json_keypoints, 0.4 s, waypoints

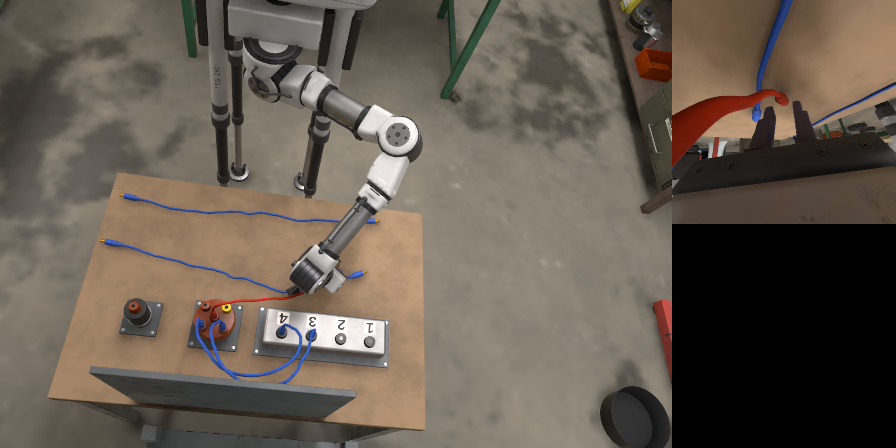R 599 225 36, -45 36 -82, -62 -78 0, 25. Base. Camera 1092 66 1256, -45 11 -88, -7 98 16
{"arm": {"points": [652.8, 181.6, 134.0, 612.6, 242.5, 36.1, 584.5, 207.0, 36.0]}, "base": [0.0, 0.0, 0.000]}

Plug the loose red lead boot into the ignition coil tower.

{"arm": {"points": [652.4, 183.9, 119.8, 604.5, 233.5, 21.0, 592.4, 217.3, 20.9]}}
